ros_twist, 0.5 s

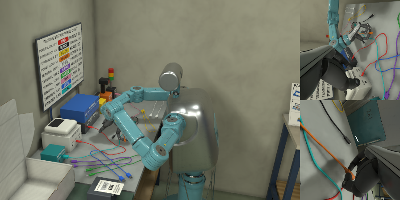R 414 118 23, -10 36 -93, -96 -27 0, 2, tips 17 34 107, 19 56 109, 7 45 63. L 476 332 214, 58 0 -82, -1 100 -1, 17, tips 15 -25 125, 15 -69 126, 6 -43 74. Base. Camera -11 1639 974, 17 -90 -40, -98 -20 4

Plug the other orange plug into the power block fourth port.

right_twist: {linear: {x: 0.002, y: -0.002, z: 0.006}, angular: {x: 0.00, y: 0.00, z: -0.02}}
right_gripper: {position: 0.000}
right_thumb: {thumb_x: 0.000, thumb_y: -0.002, thumb_z: 0.000}
right_index: {index_x: 0.000, index_y: 0.000, index_z: 0.000}
right_middle: {middle_x: 0.000, middle_y: 0.000, middle_z: 0.004}
left_twist: {linear: {x: 0.000, y: 0.000, z: 0.000}, angular: {x: 0.00, y: 0.00, z: 0.00}}
left_gripper: {position: 0.017}
left_thumb: {thumb_x: 0.000, thumb_y: 0.000, thumb_z: 0.000}
left_index: {index_x: 0.000, index_y: 0.000, index_z: 0.000}
left_middle: {middle_x: 0.000, middle_y: 0.000, middle_z: 0.000}
cmd_vel: {linear: {x: 0.000, y: 0.000}, angular: {z: 0.000}}
